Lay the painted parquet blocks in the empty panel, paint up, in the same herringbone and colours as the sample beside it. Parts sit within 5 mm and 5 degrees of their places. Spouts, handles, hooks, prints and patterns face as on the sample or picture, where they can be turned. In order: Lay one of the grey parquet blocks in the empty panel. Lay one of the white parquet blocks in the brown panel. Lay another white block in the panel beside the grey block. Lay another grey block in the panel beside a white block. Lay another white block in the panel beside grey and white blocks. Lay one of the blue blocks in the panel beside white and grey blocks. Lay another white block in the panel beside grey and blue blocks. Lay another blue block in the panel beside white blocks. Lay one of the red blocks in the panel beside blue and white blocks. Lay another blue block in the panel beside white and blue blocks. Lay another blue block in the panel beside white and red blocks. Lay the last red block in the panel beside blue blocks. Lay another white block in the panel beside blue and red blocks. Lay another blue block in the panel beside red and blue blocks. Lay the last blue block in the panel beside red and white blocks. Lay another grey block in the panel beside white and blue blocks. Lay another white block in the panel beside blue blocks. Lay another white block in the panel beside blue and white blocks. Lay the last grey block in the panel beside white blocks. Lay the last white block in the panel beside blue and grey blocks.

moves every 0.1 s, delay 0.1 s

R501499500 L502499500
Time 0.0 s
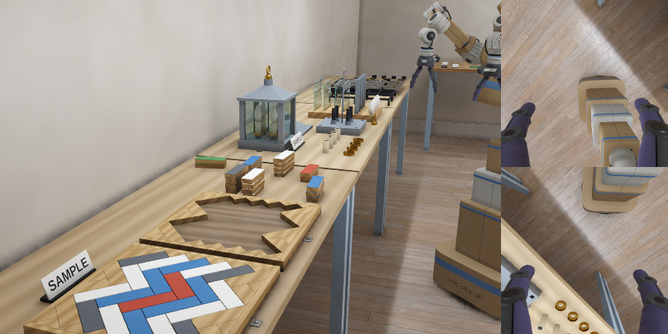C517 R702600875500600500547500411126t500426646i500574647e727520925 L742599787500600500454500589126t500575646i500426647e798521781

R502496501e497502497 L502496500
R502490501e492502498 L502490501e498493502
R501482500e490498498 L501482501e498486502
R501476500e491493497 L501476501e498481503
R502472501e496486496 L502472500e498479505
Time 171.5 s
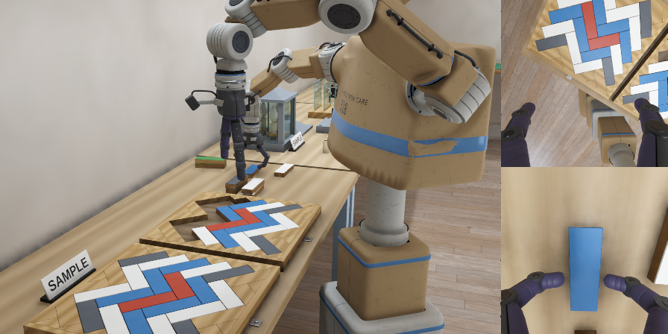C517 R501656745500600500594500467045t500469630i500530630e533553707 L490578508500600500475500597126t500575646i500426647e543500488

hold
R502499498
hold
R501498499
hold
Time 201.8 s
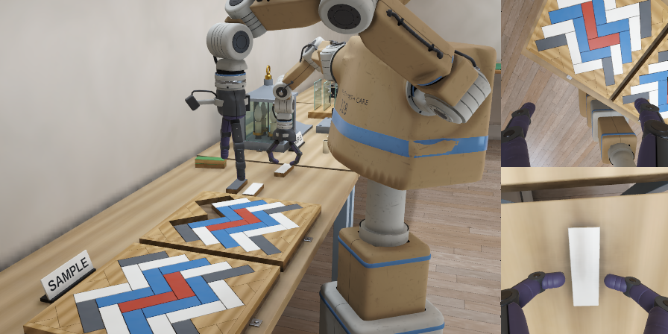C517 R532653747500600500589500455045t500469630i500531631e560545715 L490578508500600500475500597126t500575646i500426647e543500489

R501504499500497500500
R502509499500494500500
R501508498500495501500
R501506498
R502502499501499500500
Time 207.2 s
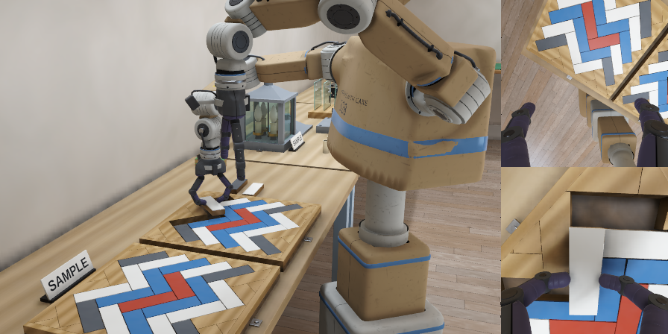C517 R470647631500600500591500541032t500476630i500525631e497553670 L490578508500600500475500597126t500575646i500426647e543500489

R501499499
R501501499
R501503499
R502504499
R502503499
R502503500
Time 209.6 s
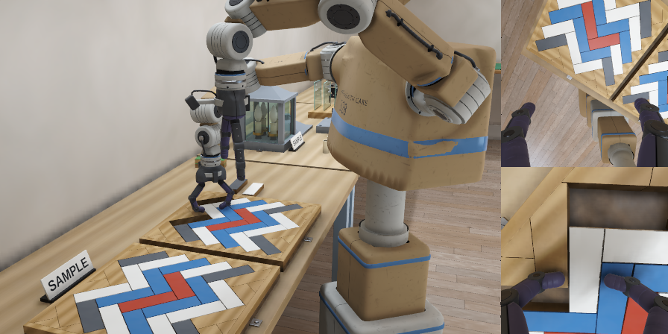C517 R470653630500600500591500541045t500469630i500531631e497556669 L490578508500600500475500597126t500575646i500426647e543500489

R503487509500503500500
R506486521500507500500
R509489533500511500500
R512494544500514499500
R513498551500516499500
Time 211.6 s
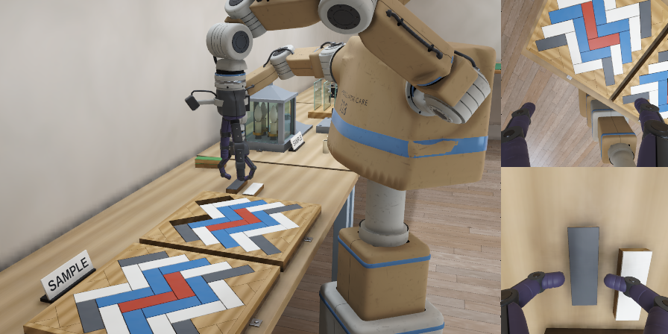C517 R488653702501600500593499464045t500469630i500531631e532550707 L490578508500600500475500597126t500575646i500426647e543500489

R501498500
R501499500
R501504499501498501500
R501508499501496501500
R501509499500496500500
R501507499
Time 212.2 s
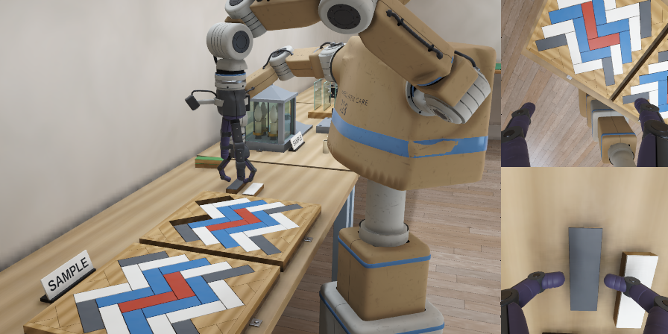C517 R488655702500600500595500467045t500469630i500531631e531551707 L490578508500600500475500597126t500575646i500426647e543500489

hold
hold
hold
Rt500503500i500495500
hold
Rt500506500i500495500
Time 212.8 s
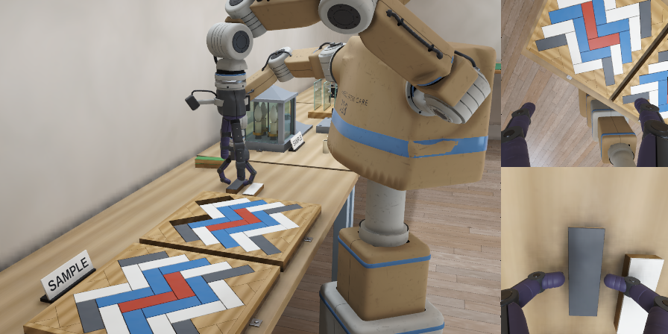C517 R488657702500600500595500468044t500469630i500530631e530552706 L490578508500600500475500597126t500575646i500426647e543500489

Rt500506500i500495500
Ri500495500
Rt500498500i500498500
Rt500501498i500495497
Ri500494497
R501496499t500504499i500494498
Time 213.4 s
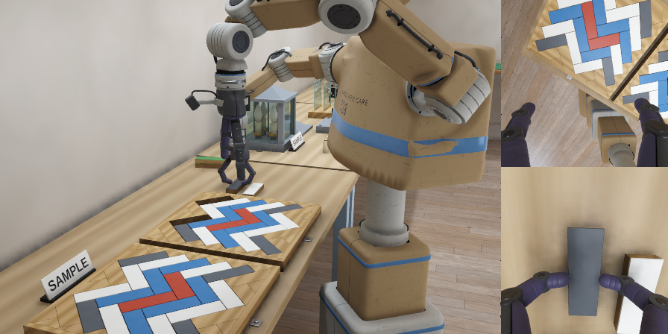C517 R488657702500600500595500468033t500474630i500524631e530552706 L490578508500600500475500597126t500575646i500426647e543500489

R501492499t500504499
R500484496500502501500t500505498i500493498
R498475490500504500500t500506498i500492497
R496474481500509500500i500491497
R492480470500514500500t500507497i500490496e487496494
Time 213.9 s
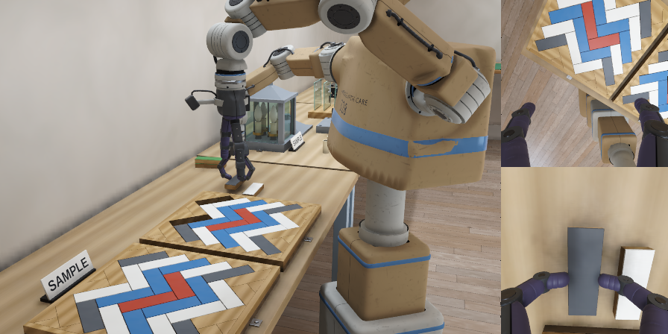C517 R487651700500600500594500466032t500474630i500523631e532550707 L490578508500600500475500597126t500575646i500426647e543500489

R490488463500517500500i500489495e479499489
R489492462500518500500t500508497i500488495e476502486
R489495463500518500500t500509496i500487494e478504485
R490496462499518499500e477503483
R489497461499518500500i500485493
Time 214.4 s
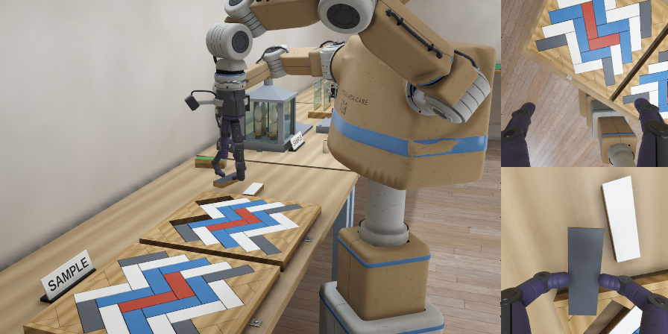C517 R481645682500600501579501438032t500475630i500524631e524549702 L490578507500600500475500597126t500575646i500426647e543500488

R489497462500518500500
R490497463500518500500
R490497464500517500500
R491498468500515500500
R493501474500512500500
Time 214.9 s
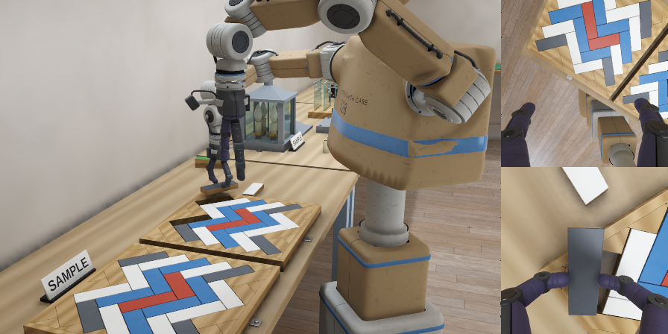C517 R474644661500600500554500416032t500475630i500524631e511552692 L490578507500600500475500597126t500575646i500426647e543500489

R496504482500509500500
R498506490500505500500
R500505496
hold
R501498499500500501500
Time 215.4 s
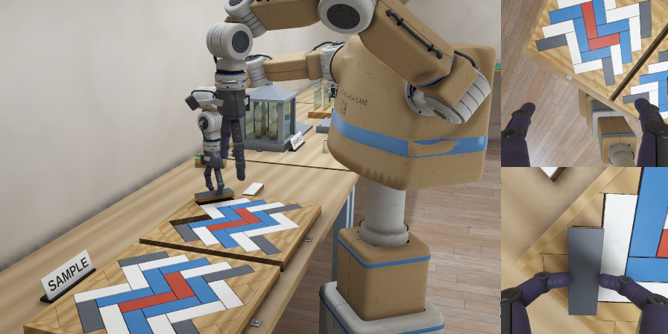C517 R471647653501600501541500409032t500475630i500524631e506554685 L490578508500600500475500597126t500575646i500426647e543500489

hold
hold
hold
R502499499
R502501499
R502502499
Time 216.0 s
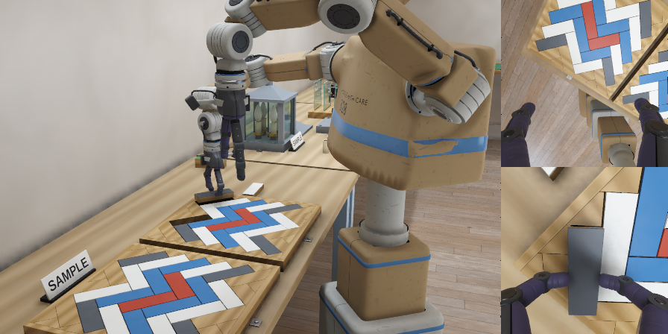C517 R471648653500600501541501409032t500475630i500524631e506555685 L490578507500600500475500597126t500575646i500426647e543500489

R502503499
R502503499
R502503500
R502503500
R501503499
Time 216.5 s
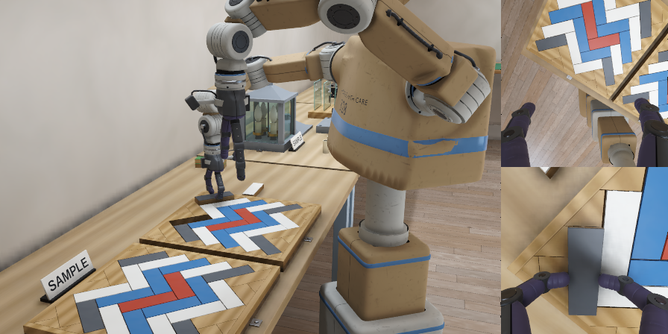C517 R471650653500600501541500409032t500475630i500524631e506556685 L490578508500600500475500597126t500575646i500426647e543500489

R502503499
R502503499
R502503500
hold
hold
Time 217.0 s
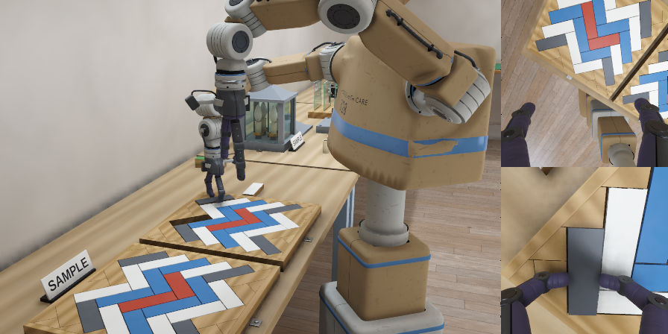C517 R471653653500600500541500409032t500475630i500524631e506557684 L490578508500600500475500597126t500575646i500426647e543500489

hold
Rt500505498i500492497
Rt500499500i500499500
Rt500498500i500502500
Rt500495500i500505500
Rt500494500i500508500
Rt500496500
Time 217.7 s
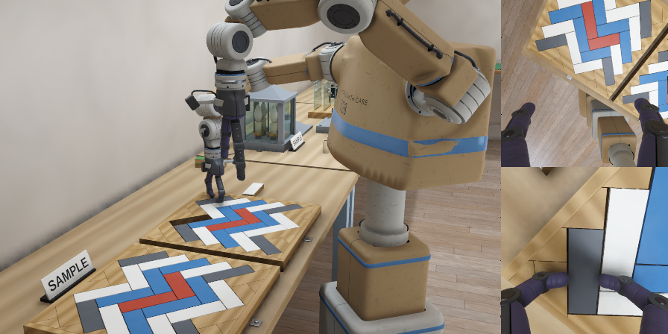C517 R471653653500600501541500409035t500472630i500525631e506557684 L490578508500600500475500597126t500575646i500426647e543500489

Ri500506500
hold
R502495499i500503500
R503490500
R507487506500496500500i500499500
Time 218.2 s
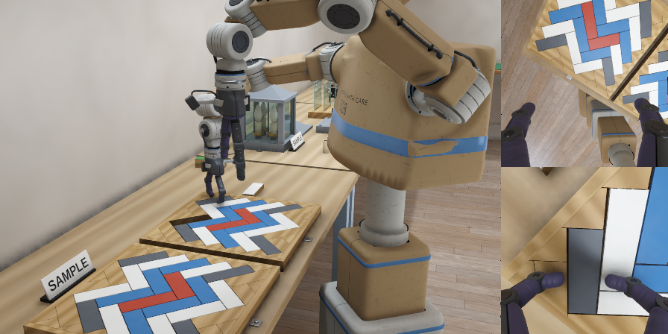C517 R471652653500600500541500409047t500468630i500532631e506557684 L490578508500600500475500597126t500575646i500426647e543500489

R513487514500491500500
R519489521500487500500i500498500
R524494527500484500500
R526498529500482500500
R527498530500481499500
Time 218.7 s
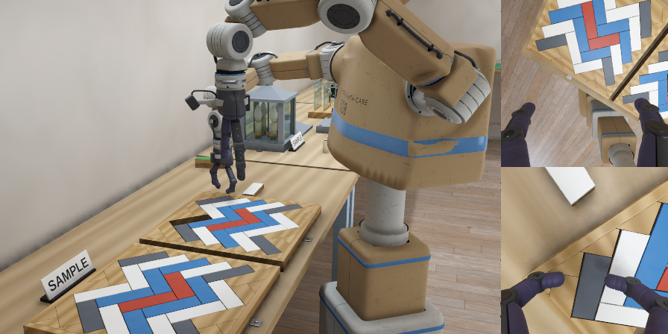C517 R479648662499600500558501418046t500468630i500531631e514553694 L490578508500600500475500597126t500575646i500426647e543500489

R527498530500481499500
R527499530500481500500
R526499530500482500500
R526500530500482500500
R523502526500484500500
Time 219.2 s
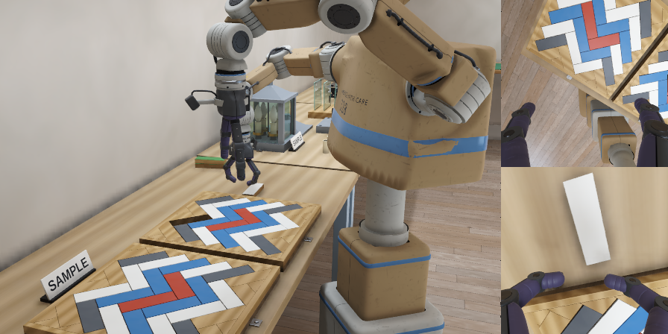C517 R494648679500600500583500444046t500468630i500531631e530550706 L490578508500600500475500597126t500575646i500426647e543500489

R519505521500487500500
R513508514500491500500
R507509507500495500500
R503506502
hold
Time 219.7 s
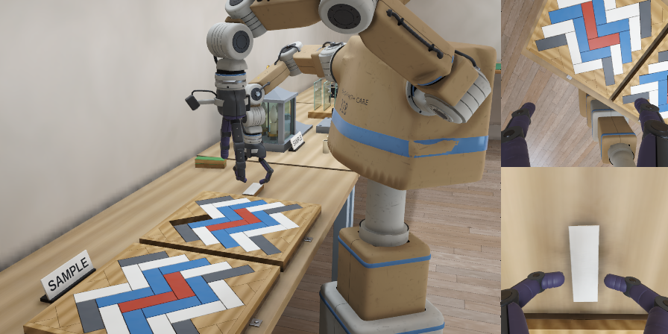C517 R502652689500600500593500463046t500468630i500531631e539548710 L490578508500600500475500597126t500575646i500426647e543500489

hold
hold
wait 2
R500498499
hold
hold
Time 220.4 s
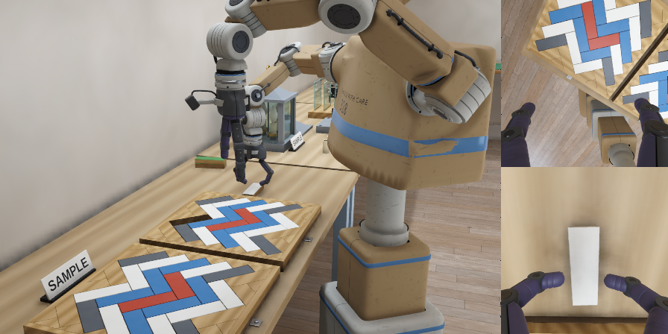C517 R502652689500600500593500463046t500468630i500531631e539548710 L490578508500600500475500597126t500575646i500426647e543500489

hold
R502504499501497500500
R502510499501495500500
R501510499500496500500
R501507499
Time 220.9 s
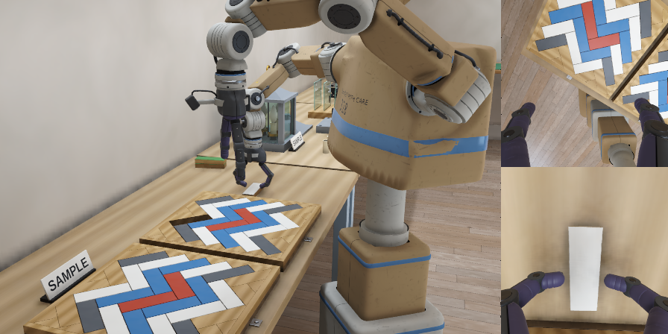C517 R502656689500600500594500467046t500468630i500531631e537549710 L490578508500600500475500597126t500575646i500426647e543500489

R502503500
hold
hold
R501498499
R501498499t500503500i500495500
hold
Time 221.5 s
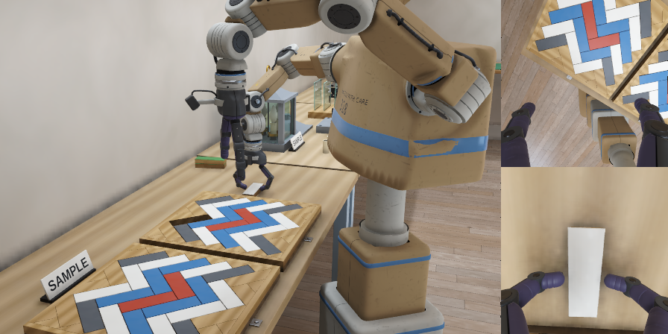C517 R502657689500600500595500468045t500468630i500531631e537550709 L490578508500600500475500597126t500575646i500426647e543500489

Ri500495500
Rt500506500i500495500
Ri500495500
Ri500495500
Rt500500499i500497499
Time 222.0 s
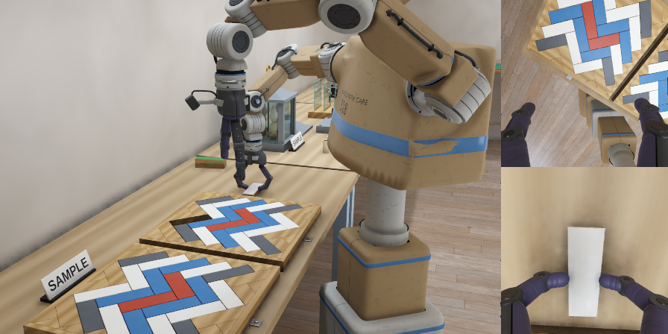C517 R502657689500600500595500468034t500474631i500524631e537550709 L490578508500600500475500597126t500575646i500426647e543500489

Rt500502498i500494497
R501498499t500503498i500493497
R501494499i500494498
R500489497
R496481492500502501500t500505498i500493498
R492474485500505501500i500492497
R486476474500508500500t500506498i500491497
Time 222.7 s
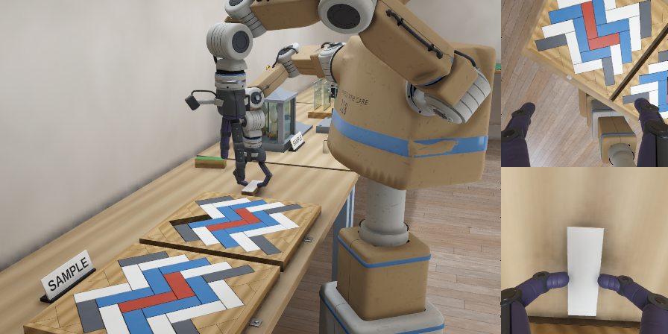C517 R501653687500600500594500467033t500474630i500523631e538549710 L490578508500600500475500597126t500575646i500426647e543500489

R481481464500511499500e468502485
R477489458500513499500t500508497i500489496
R474494455500514500500i500488495
R475497454500514500500t500509496i500487494
R476497455500514500500
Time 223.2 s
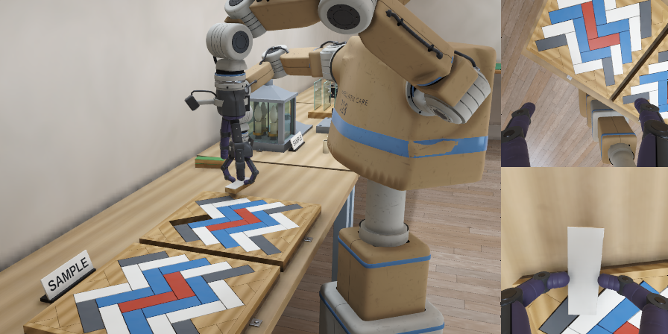C517 R489645668500600500585500448032t500474631i500523631e522550702 L490578507500600500475500597126t500575646i500426647e543500489

R476498455500513500500t500510496i500485493
R476498454500513500500
R476497455500514501500
R475497455500514501500e473500456
R475497455500514500500e475496452
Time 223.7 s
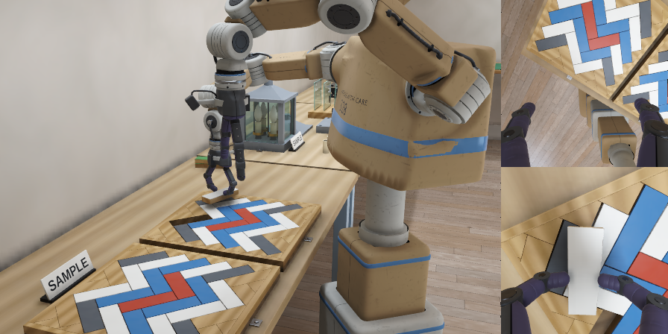C517 R475645644500600500569500427032t500474631i500523631e504553682 L490578507500600500475500597126t500575646i500426647e543500489

R475497456500513501500e479498451
R477497458500513501500
R479497461500512501500
R484501468500510501500e491499455
R488504475500507501500
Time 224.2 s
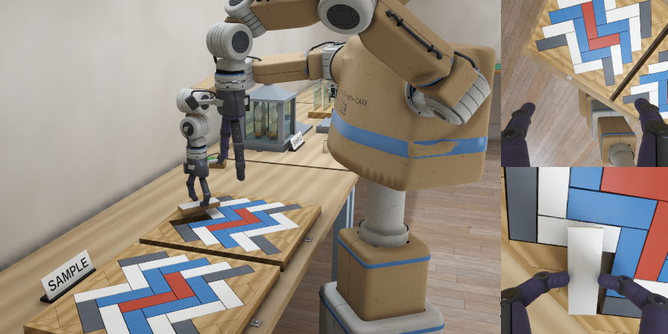C517 R460644620501600501548500412032t500474631i500523631e493553656 L490578507500600500475500597126t500575646i500426647e543500489

R493504486499504501500
R498506495
hold
R501500500
hold
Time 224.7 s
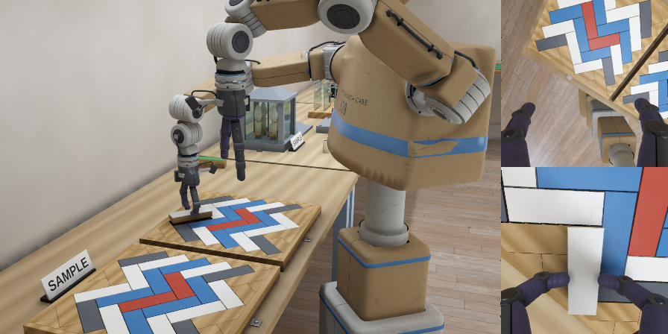C517 R456647613500600500542500409032t500474631i500523631e492554646 L490578507500600500475500597126t500575646i500426647e543500488

hold
hold
hold
R503498501
hold
hold
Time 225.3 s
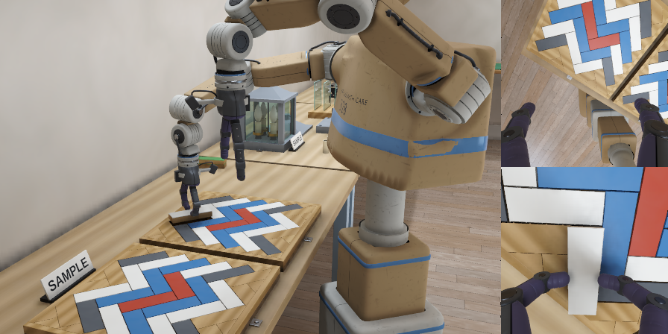C517 R456648613500600500542500409032t500474631i500523631e492554646 L490578507500600500475500597126t500575646i500426647e543500489

R502498500501501500500
hold
R502498500500500500500
R502499500
R502501499
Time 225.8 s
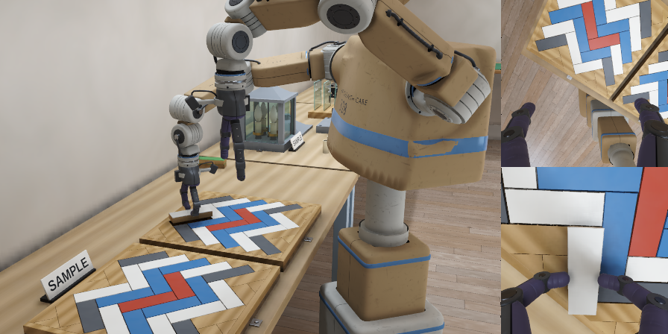C517 R456648613500600500541500409032t500474631i500523631e492554646 L490578507500600500475500597126t500575646i500426647e543500489

R502503499
R502504500
R502504500
R502503500
R502502500
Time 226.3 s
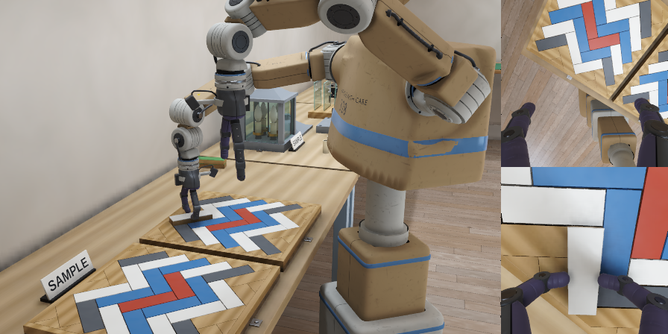C517 R456650613500600500541500409032t500474631i500523631e492556645 L490578507500600500475500597126t500575646i500426647e543500489

R502503500
R503503500
R503503499
R502502499
R502500500
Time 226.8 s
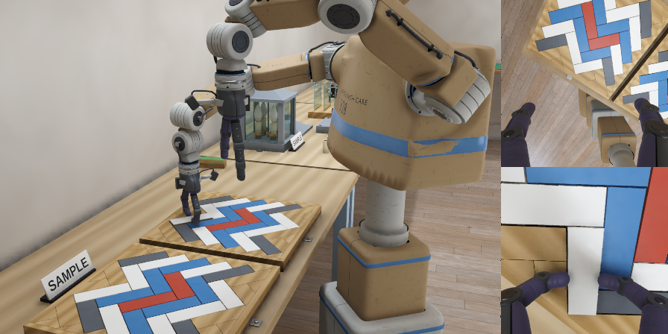C517 R456653613500600500541500409032t500474631i500523631e492557644 L490578507500600500475500597126t500575646i500426647e543500489

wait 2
Rt500505498i500492497
Rt500500501i500499500
Rt500498500i500502500
Rt500495500i500505500
Rt500490502i500512503
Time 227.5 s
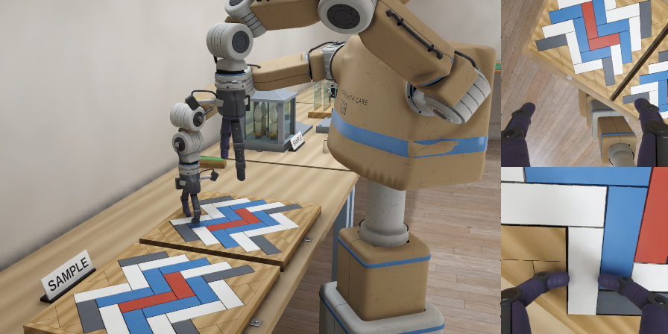C517 R457653613500600500541500409033t500474631i500524631e492557644 L490578507500600500475500597126t500575646i500426647e543500489

Rt500488505i500513505
Rt500489505i500513505
Rt500491504i500511505
Ri500510503
Rt500495501i500509503
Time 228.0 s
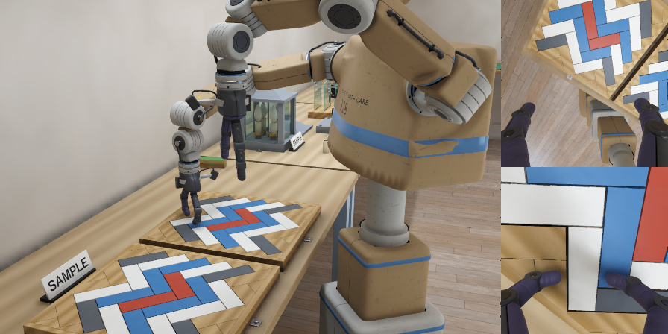C517 R456652613500600500541500409054t500463634i500534634e492557644 L490578507500600500475500597126t500575646i500426647e543500489

R502500501t500497500
R503496501t500498499i500508503
R506486501t500501498
R509474502t500503500
R515465504i500496499e498475516
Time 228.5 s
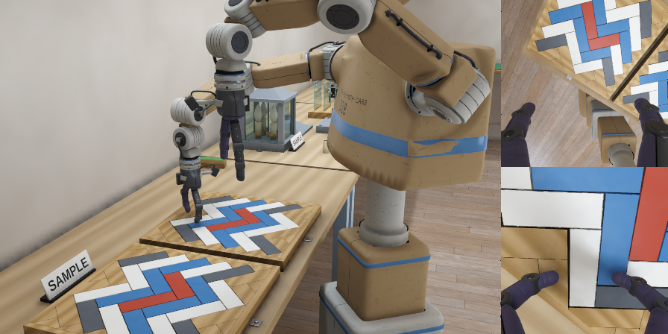C517 R458648613500600500541500409064t500461633i500542637e492555646 L490578507500600500475500597126t500575646i500426647e543500489

R522461505t500502502i500494498e500464518
R524462506i500494498e501464517
R522469506e503471512
R517478505e503478507
R510484503e502485503
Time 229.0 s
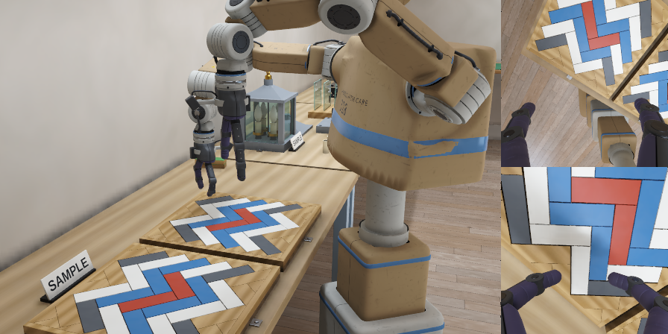C517 R468630616499600500541501409056t500464635i500536635e493539657 L490578507500600500475500597126t500575646i500426647e543500489

R506491501e501492499
Re500496498
hold
hold
hold
hold
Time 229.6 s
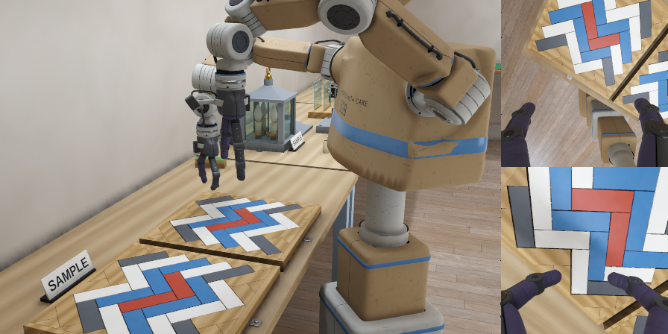C517 R470627616500600500541500409056t500464635i500536635e494534659 L490578507500600500475500597126t500575646i500426647e543500489

hold
R501499499
hold
hold
hold
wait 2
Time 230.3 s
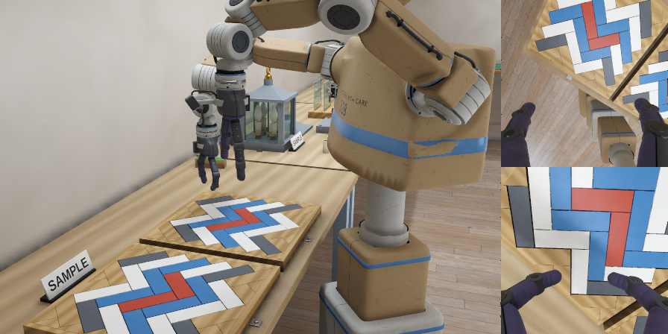C517 R469627616500600500541500409056t500464635i500536635e494534658 L490578507500600500475500597126t500575646i500426647e543500489

hold
hold
hold
hold
hold
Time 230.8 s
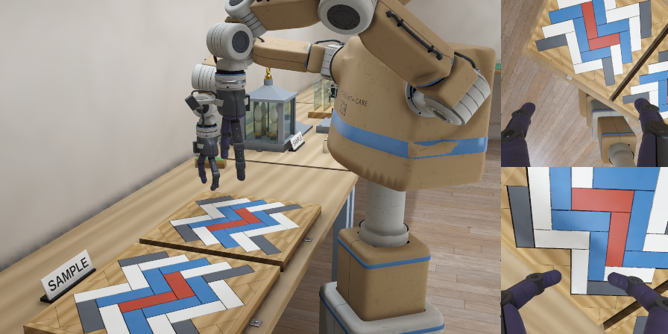C517 R469627616500600500541500409056t500464635i500536635e494534658 L490578507500600500475500597126t500575646i500426647e543500489

done
